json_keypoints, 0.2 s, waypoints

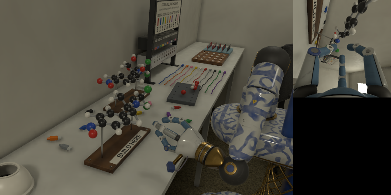R 321 447 905, 93 -35 10, -10 1 99, 30, tips 0 -23 146, 20 12 147, -20 12 146. Base. Camera 74 1204 1306, 34 -87 -36, -92 -39 7
{"arm": {"points": [209.6, 489.2, 893.3, 324.0, 447.0, 880.3, 319.0, 447.7, 930.1], "thumb": [0.0, -23.0, 146.4], "index": [19.6, 11.8, 146.6], "middle": [-19.9, 11.8, 146.4]}, "base": [0.0, 0.0, 0.000]}

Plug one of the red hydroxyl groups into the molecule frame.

{"arm": {"points": [203.7, 448.2, 908.0, 310.4, 393.9, 880.9, 310.9, 393.6, 932.1], "thumb": [0.0, -23.8, 146.6], "index": [20.5, 12.2, 146.8], "middle": [-20.4, 11.9, 146.6]}, "base": [0.2, 0.1, 0.000]}
